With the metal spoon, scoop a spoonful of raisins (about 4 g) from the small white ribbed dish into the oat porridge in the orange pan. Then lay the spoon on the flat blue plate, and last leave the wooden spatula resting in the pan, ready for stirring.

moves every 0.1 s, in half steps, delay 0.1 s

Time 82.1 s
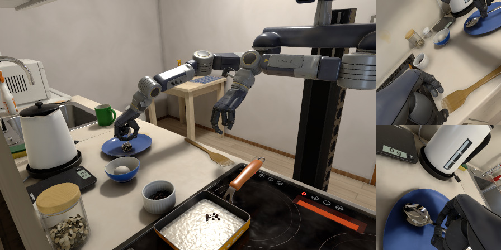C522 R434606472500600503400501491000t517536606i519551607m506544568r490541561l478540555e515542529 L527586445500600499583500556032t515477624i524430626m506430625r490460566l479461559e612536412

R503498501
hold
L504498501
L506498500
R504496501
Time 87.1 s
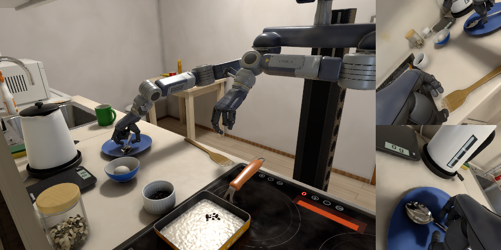C522 R434609471500600503400501491016t517525606i517569608m506544574r490540566l479539559e516556529 L527586445500600500583500556032t515477624i524430626m506430625r490460566l479461559e612536412

Re507522483
Re510522484
R504492501e508518485
R504484501e505506488
R504468501e499492492
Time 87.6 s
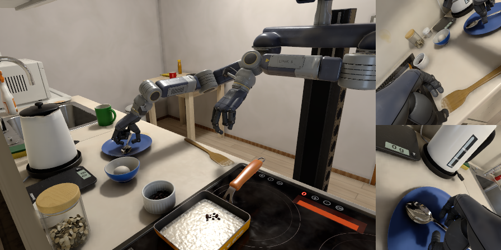C522 R434609471501600503400501491016t517525606i517569608m506544574r490540566l479539559e518563527 L527586445500600500583500556032t515477624i524430626m506430625r490460566l479461559e612536412

R504452501
R503438510 L497500505
R504430524 L490502514
R501432550 L472506532
R501442575 L455510550
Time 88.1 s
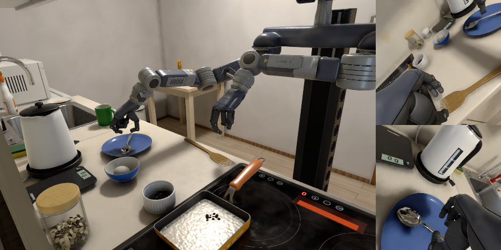C522 R434596473500600503400500491016t517525606i517569608m506544574r490540566l479539559e517559529 L526587447500600500583500556032t515477624i524430626m506430625r490460566l479461559e611536413

R500448592 L443514565e442508567
R500452597 L438516568e444510575
R501452594 L440516568e445516583
R502450592 L441518565e452516587
R502452590500500500500 L445524558e461516586
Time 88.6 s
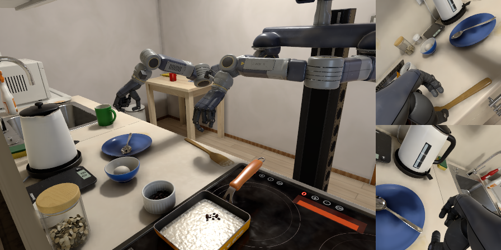C522 R433582497500600503400500491016t517525606i517569608m506544574r490540566l479539559e515558547 L510591464501600500583500556032t515477624i524430626m506430625r490460566l479461559e596539432

R502456585 L455532550
R502464566 L466540538
R503476543 L477544526
R503486522 L486538515
L492526509
